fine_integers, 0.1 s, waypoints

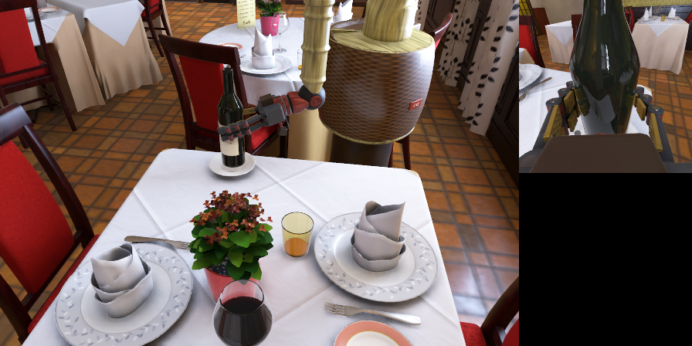R -13 -631 151, -38 -89 -26, -92 40 0, 69. Camera 894 -1134 712, -67 47 -58, 58 82 -1
-1263,-63090,15101,10510,-15986,8054,6922

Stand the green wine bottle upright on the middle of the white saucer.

-1270,-63099,15296,10646,-16008,8153,5940
